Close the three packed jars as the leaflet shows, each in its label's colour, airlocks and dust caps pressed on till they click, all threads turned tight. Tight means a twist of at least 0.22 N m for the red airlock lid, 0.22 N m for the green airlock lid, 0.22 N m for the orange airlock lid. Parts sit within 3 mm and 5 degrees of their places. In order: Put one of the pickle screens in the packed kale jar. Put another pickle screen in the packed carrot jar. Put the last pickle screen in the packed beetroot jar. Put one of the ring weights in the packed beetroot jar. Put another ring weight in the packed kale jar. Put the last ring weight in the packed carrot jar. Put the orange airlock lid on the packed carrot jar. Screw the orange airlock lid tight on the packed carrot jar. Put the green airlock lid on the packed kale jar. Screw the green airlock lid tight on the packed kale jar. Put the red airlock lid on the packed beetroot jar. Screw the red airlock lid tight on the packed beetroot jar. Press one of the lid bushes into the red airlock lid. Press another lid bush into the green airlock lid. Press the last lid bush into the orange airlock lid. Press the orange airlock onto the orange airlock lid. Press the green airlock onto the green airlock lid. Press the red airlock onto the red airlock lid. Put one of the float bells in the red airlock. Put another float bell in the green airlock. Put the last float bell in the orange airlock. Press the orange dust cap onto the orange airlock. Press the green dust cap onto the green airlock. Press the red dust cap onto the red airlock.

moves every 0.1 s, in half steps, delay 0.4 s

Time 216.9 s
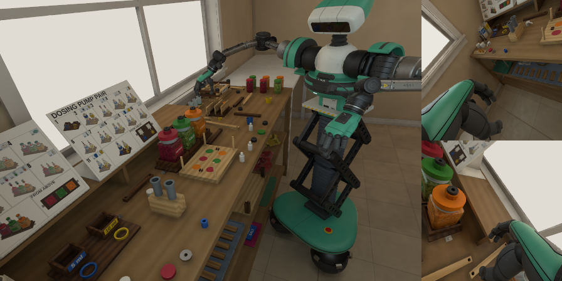C530 R476621603500600500401500485058t515510624i524583625m506583626r490540566l479539560e570564655 L586619420500600500585500553038t515480625i524427625m507427626r490460566l479461560e693575431

R462510597502518501500
R462510597502518501500
R460512597499518502500
R461518595499516502500
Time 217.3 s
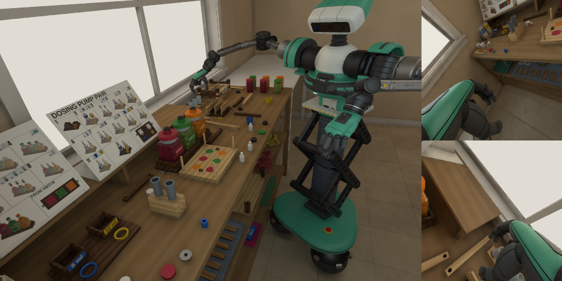C530 R467623624501600500400501499058t515510624i524583625m506583626r490540566l479539560e571563655 L586619420500600500585500553038t515480625i524427625m507427626r490460566l479461560e693575431

R462524593502512501500
R468536580502508501500
R475544563502506501500
R483544541
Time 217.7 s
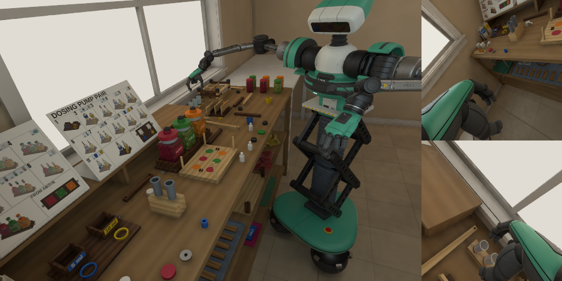C530 R459626644500600499401500512058t515510624i524583625m506583626r490540566l479539560e568568654 L586619420500600500585500553038t515480625i524427625m507427626r490460566l479461560e693575431

R491540520
R496526507
hold
hold
